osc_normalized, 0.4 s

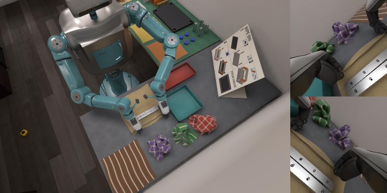R 632 -76 774, -3 0 -100, 100 -1 -3, 0, tips 16 43 121, 21 56 124, 5 59 124. L 634 116 774, -3 0 -100, -100 2 3, 0, tips 16 -42 122, 21 -56 124, 4 -59 124. Base. Camera 912 -132 1781, -40 19 -90, 51 86 -5

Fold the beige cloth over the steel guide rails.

[-0.018, 0.001, -0.006, 0.000, 0.000, 0.000, 1.00, 0.000, 0.007, -0.004, 0.003, -0.009, -0.003, 0.000, -0.011, 0.000, -0.021, -0.004, -0.005, 0.000, 0.000, 0.000, 1.00, 0.000, -0.022, -0.001, 0.000, 0.008, -0.005, 0.000, 0.018, 0.000, 0.000, 0.000, 0.000]
